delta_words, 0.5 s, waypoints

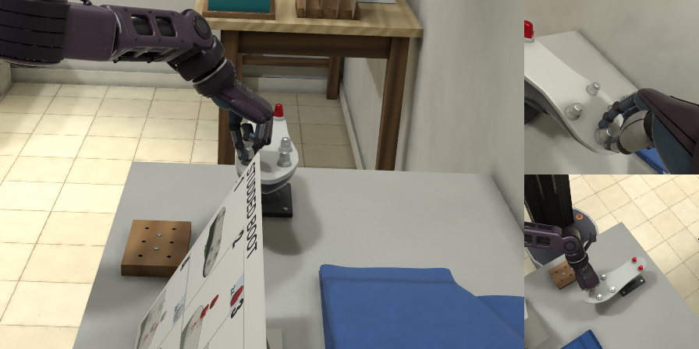R 2 530 1203, 0 100 0, 100 0 0, 0, tips 3 30 105, 23 46 105, 5 38 58, -8 34 53, -18 33 48. Base. Camera 1499, 2 43 90, 100 -4 0

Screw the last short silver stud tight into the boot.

R right 1 ccw 1t513509498i494490497m500500499l500500500 B500500500
